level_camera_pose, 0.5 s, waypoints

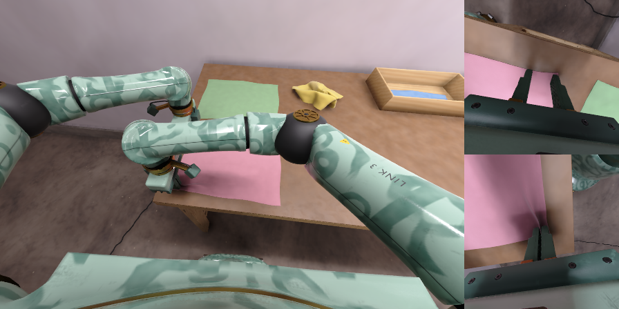R -166 468 194, 1 100 -1, -8 -1 -100, 2. L -148 468 381, -1 100 0, 8 0 100, 33. Base. Camera 482, 0 84 54, 100 0 0
R458617299501600499492499400002 L463617345499600500508500600033 B500500500

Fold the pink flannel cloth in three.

R459618299501600499492499400003 L463618345499600500508500600021
